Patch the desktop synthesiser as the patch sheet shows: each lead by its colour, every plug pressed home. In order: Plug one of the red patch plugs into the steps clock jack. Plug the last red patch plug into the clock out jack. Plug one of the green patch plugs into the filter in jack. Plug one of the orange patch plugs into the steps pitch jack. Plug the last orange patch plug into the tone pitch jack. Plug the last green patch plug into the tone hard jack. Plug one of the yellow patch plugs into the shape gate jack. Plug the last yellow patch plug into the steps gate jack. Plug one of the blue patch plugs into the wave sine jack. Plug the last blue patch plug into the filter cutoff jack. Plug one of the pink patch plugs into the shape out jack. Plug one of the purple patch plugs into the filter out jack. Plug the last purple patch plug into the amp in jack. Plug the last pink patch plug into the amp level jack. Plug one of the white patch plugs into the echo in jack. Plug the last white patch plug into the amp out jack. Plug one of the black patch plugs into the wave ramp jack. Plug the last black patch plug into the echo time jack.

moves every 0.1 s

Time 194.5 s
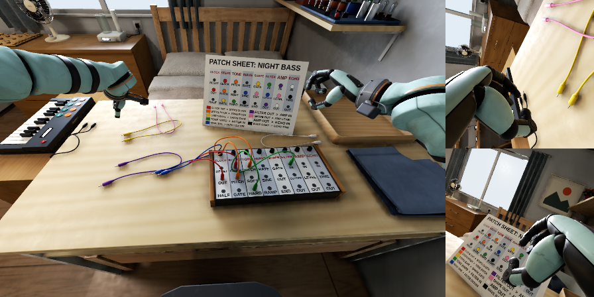C547 R555556347446573541489445583013t514522591i514557591m505537562e629571262 L405592373458589481539499408012t515478590i514443592m505464562e418524291 E497538

B508524500
B504512500
L504496498
hold
hold
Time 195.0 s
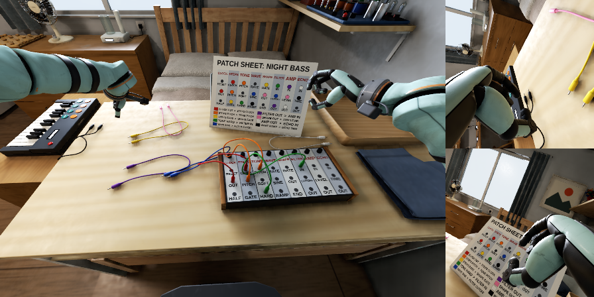C547 R555556347445573541489445583013t514522591i514557591m505537562e627571263 L404591373457588481539499408012t515478590i514443592m505464562e416523291 E497538

hold
hold
hold
hold
hold
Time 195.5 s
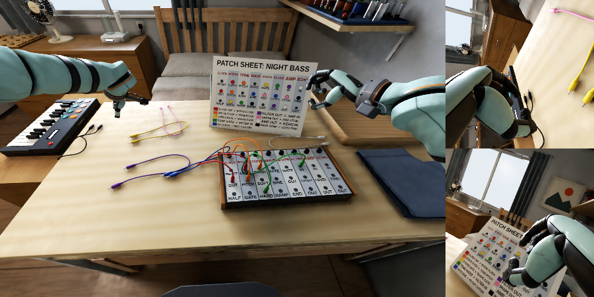C547 R555556347445573541489445583013t514522591i514557591m505537562e627571263 L404592373457588481539499408012t515478590i514443592m505464562e417524291 E497538

L501517498
L500538497
L500550497e499537509
L500553497501500500500
L500545497
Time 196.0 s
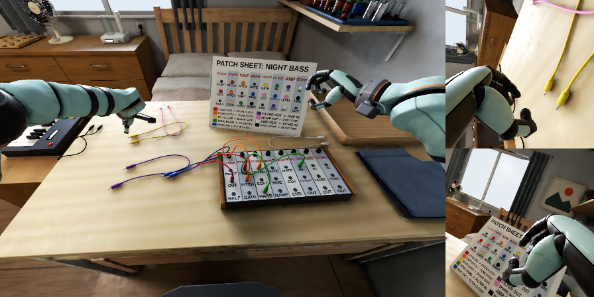C547 R555556347445573541489445583013t514522591i514557591m505537562e627571263 L405613372457588481539499408012t515478590i514443592m505464562e417537295 E497538

L500531497
L501515497
hold
hold
hold
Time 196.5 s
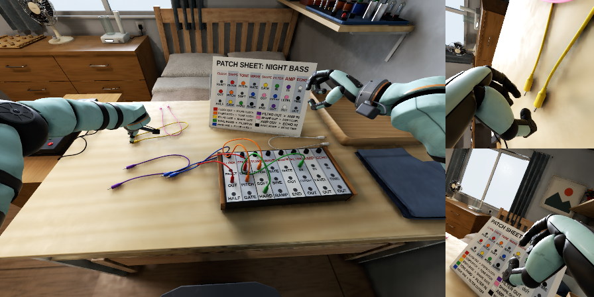C547 R555556347445573541489445583013t514522591i514557591m505537562e627571263 L405622372457588482539500408012t515478590i514443592m505464562e418543296 E497538

L499502500500498500500
L500505502500497501500
L500507502500497502500
L500509501500497502500
L500511499500498501500
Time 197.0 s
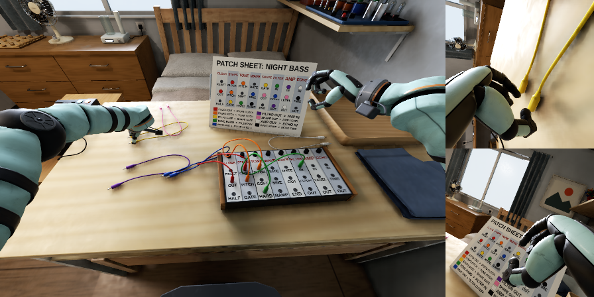C547 R555556347445573541489445583013t514522591i514557591m505537562e627571263 L405625373456587479543500410012t515478590i514443592m505464562e422549297 E497538

L500510498
L500508498500500500500
L500505499
L499502499
L499501498
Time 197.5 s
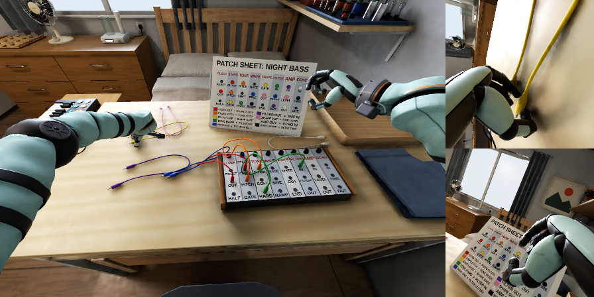C547 R555556347445573541489445583013t514522591i514557591m505537562e627571263 L405630373456587479544500410012t515478590i515443592m505464562e423553298 E497538

hold
hold
Lt500495500i500505500
hold
hold
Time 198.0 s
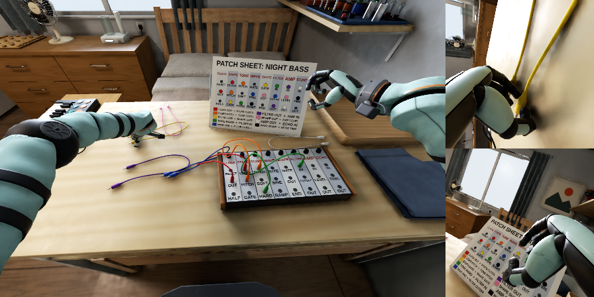C547 R555556347445573541489445583013t514522591i514557591m505537562e627571263 L405630374456587479544500410008t515475590i515445592m505464562e423553298 E497538

Li501505500
Li501505500
Lt500499500
Lt500498500i500505500
Lt500500501i499500500
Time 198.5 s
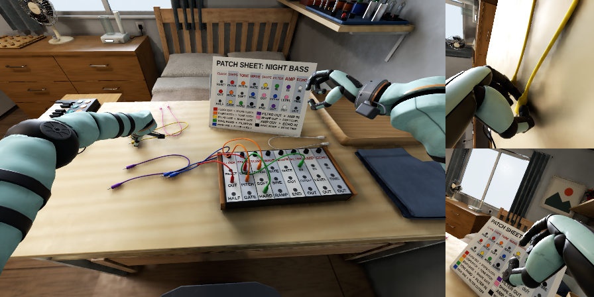C547 R555556347445573541489445583013t514522591i514557591m505537562e627571263 L405630374456587479544500410003t515472591i515450592m505464562e423553298 E497538

Lt501495497i501506497m500500499
Lt502488493i503512493m501500497
Lt503483489i504517488
L500492498t502486492i503515491m500500497
L501480498t502484490i504516489m500500497
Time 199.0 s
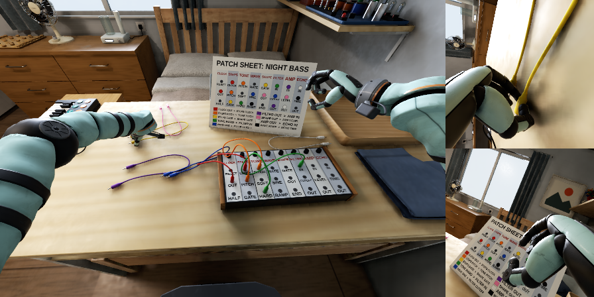C547 R555556347445573541489445583013t514522591i514557591m505537562e627571263 L405629373456587479544500410001t516471590i515451591m506464559e423552298 E497538

L502464498501498499500t501488493i503512493
L503449497502496496500t500492495i502508495m500500497
L503440497504493492500t500493497
L503438497506490488500t500491495i502510494m500500497
L504439497507488487500t501489494i501511493
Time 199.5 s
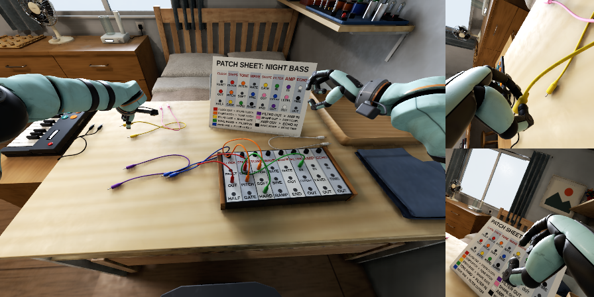C547 R555556347445573541489445583013t514522591i514557591m505537562e627571263 L407603373468593481553501415000t515471589i517452591m505464555e417532294 E497538

L506439497508487487500t502487493i501513491m500499498
L510441495509487487500t502486492i502514490
L517443494509488487500t502485492i503515490
L528450492510488488500t503483491i504517489m500499499
L539460490511488489500
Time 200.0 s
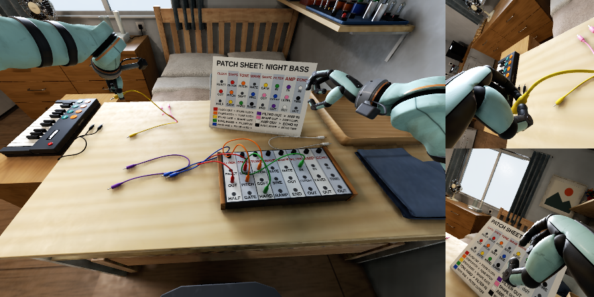C547 R555556347445573541489445583013t514522591i514557591m505537562e627571263 L417573371494600495571500430000t514470589i516452591m505462553e413515286 E497538

L548473488511488489500
L553487487511488489500
L555498487512488490500
L556504487512488491500
L555509487513488492500t502487493i503514491
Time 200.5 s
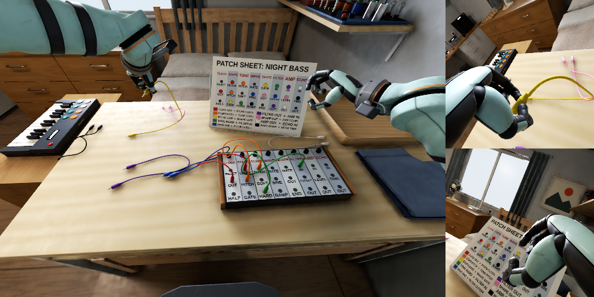C547 R555556347445573541489445583013t514522591i514557591m505537562e627571263 L447567366511598519586500449000t515470589i515452591m505462552e420508285 E497538

L554514487513488492500t501491496i502510494m500500499
L547519488512489493500t501493498i502508496
L533525491510492495500
L520525494506495496500t502491496i501510494m500500501
L511521496t502492496i500508495
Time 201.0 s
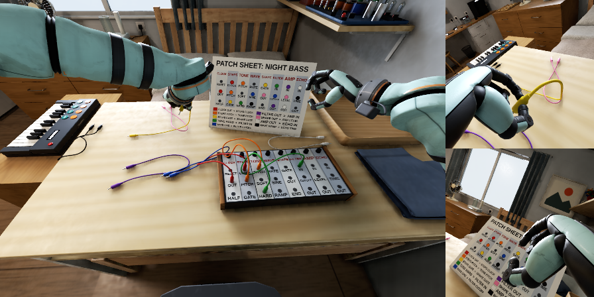C547 R554556347445573541489445583013t514522591i514557591m505537562e627571263 L470578363516590541593500464001t514471590i518452591m505462552e432512291 E497538

L504514498
L501505498
hold
hold
hold
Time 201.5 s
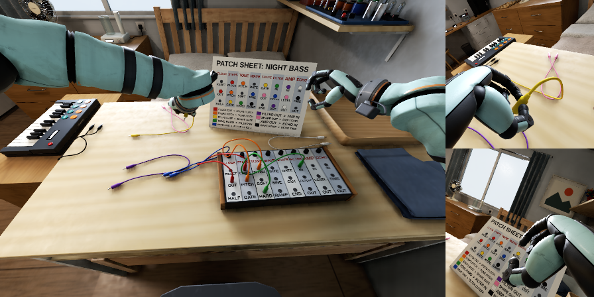C547 R555556347445573541489445583013t514522591i514557591m505537562e627571263 L471582362516590541594499465002t515471590i516452591m505462553e433514293 E497538

hold
hold
L497498499
L497498499
hold
hold
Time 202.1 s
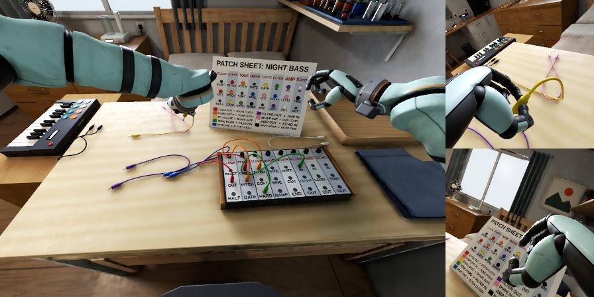C547 R555556347445573541489445583013t514522591i514557591m505537562e627571263 L471582362516590541594499465002t515471590i516452591m505462553e433514292 E497538

B498498497
B490491486
B479482472
B470473460
B462467450
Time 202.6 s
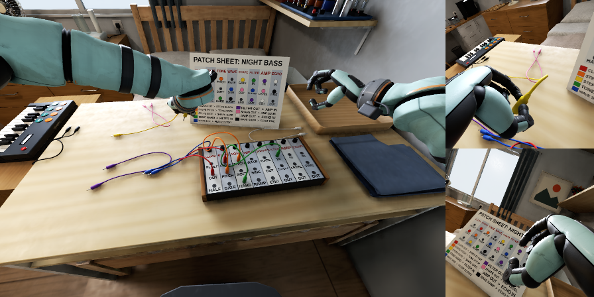C547 R555556346446573541489445583013t514522591i514557591m505537562e626571266 L472582361517590540593499464002t515471590i516452591m505462553e430513291 E497538

B457464443
B456463441
B458464444
B463468450
B470474459
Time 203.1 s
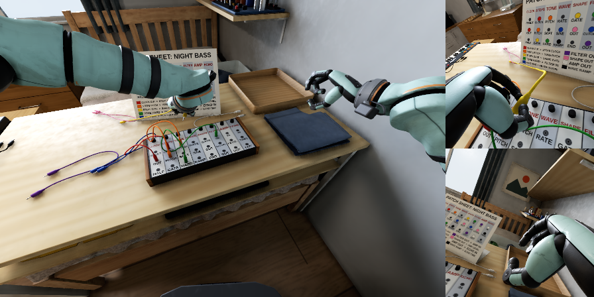C547 R554556348445573541489445583013t514522591i514557591m505537562e623572268 L470582363516590541594500465002t515471590i516452591m505462553e428514294 E497538

L496500501500500500500 B479482472
B490491487
hold
hold
hold
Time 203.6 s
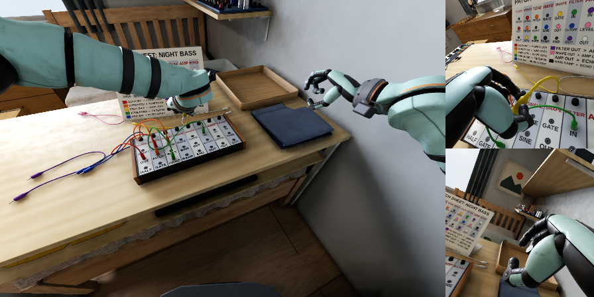C547 R554556348445573541489446583013t514522591i514557591m505537562e627571263 L470583363516590540594499465002t515471590i516452591m505462553e433514292 E497538

L503496496
hold
hold
hold
hold
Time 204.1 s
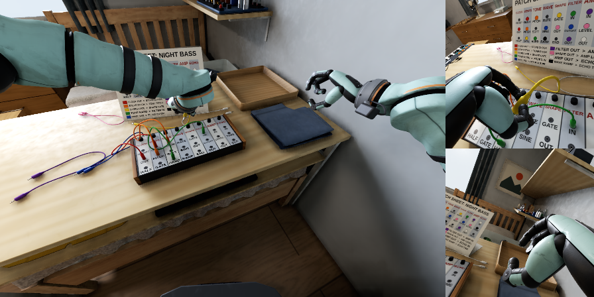C547 R554556348445573541489445583013t514522591i514557591m505537562e627571263 L471582362516590541594500465002t515471590i516452591m505462553e433514293 E497538

hold
hold
hold
L499493501504496499500
L498493504509492497500t502492497
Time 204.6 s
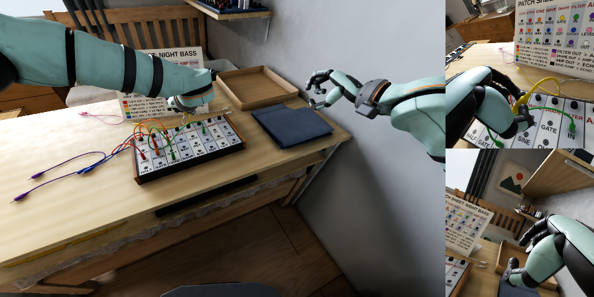C547 R555556347445573541489445583013t514522591i514557591m505537562e627571263 L471581363515588545595500469002t515471590i516452591m505462553e433514293 E497538

L498511502514488496500
L499531499518484495500
L500539499520483496500t502490496i501510494
L500540500521483498500t502488494i502512492
L500539503521483499500t502486493i502513491
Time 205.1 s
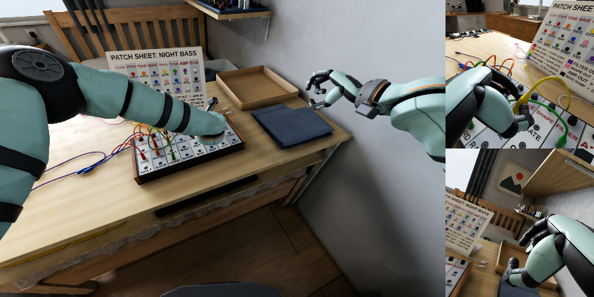C547 R555556347445573541489445583013t514522591i514557591m505537562e627571263 L470599365501565576600500499001t516471590i516453591m505462553e443526298 E497538

L499536507520483500500t502485492i502515490
L498526513516486501500t502483491i504516489
L497515518512490501500t502482490i504517488e527535499
L496507516507495501500e518523498
R499498498 L497502512t502483490
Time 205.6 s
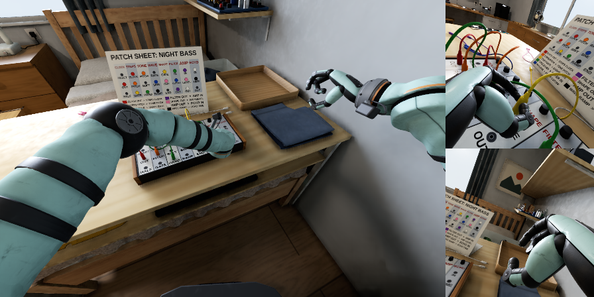C547 R554556347445573541489445583013t514522591i514557591m505537562e627571263 L469609374484547587598500518001t516470590i515453591m505462553e458545299 E497538

L498499506
L498498501t502485492i504516489
Lt501489495i503512493m500500499
Lt500493497i501508495
Li502508495
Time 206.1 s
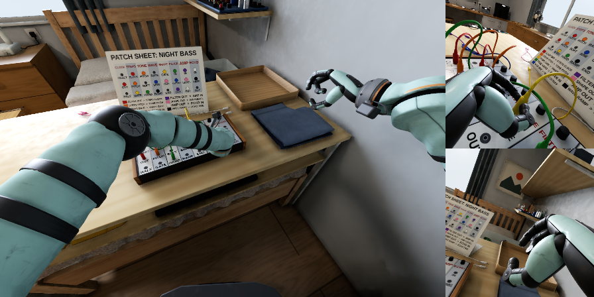C547 R554556347445573541489445583013t514522591i514557591m505537562e627571263 L468609375484547587598500518002t516471590i515452591m505462552e458547299 E497538

hold
L500498498m500500501
Lt500491496i501509496
hold
hold
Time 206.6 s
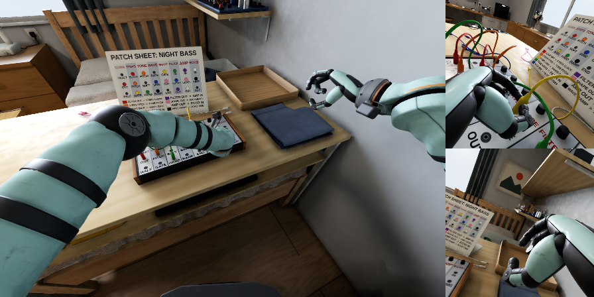C547 R554556347445573541489445583013t514522591i514557591m505537562e627571263 L469609375484547587598500518002t515471590i516452592m505462553e458547299 E497538

L499498499
L500499499
L500500500502500500500
L501501501503500500500
L501502501504500500500
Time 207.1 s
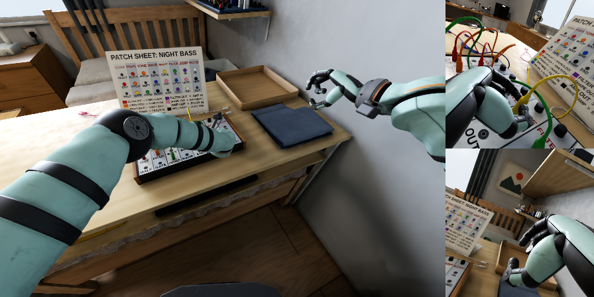C547 R554556347445573541489445583013t514522591i514557591m505537562e627571263 L469610376484544588598500518002t515471590i516452592m505462553e460548299 E497538

L501502501504500500500
L501501500503500500500
L500500500
hold
hold
hold
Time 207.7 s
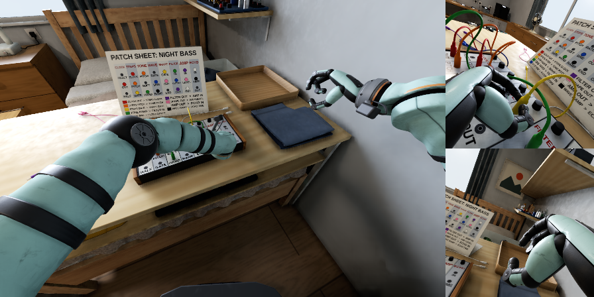C547 R554556347445573541489445583013t514522591i514557591m505537562e627571263 L470611377484541590598499518002t515471590i516452592m505462553e461551299 E497538

L498500498
L497501499
L496501500
L496501500
L497501499
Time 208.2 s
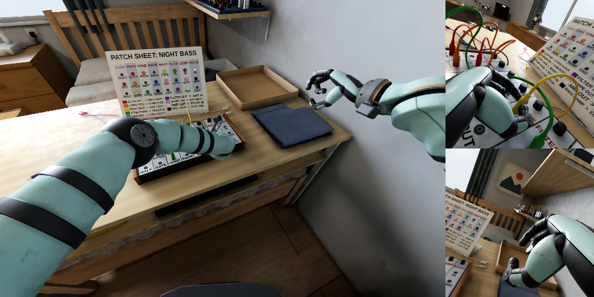C547 R554556347445573541489445583013t514522591i514557591m505537562e627571263 L469612377484541590598499518002t515471590i516452592m505462553e460552299 E497538

L497501499
L498500499
hold
L500499497
L500499496
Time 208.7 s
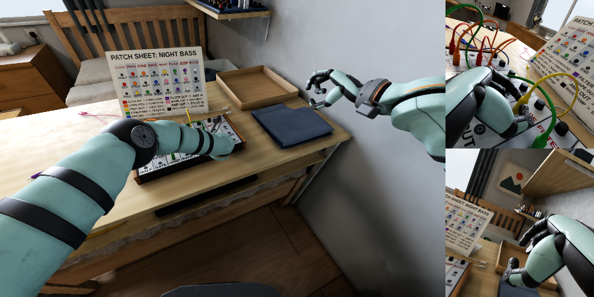C547 R554556347445573541489445583013t514522591i514557591m505537562e627571263 L468613377484541590598499518002t515471590i516452592m505462553e460552299 E497538

L500499496t501490495i502510494
L500499496t501491496
Li500509495
L498498498t500490495i497509494
Lt501488494i498511493
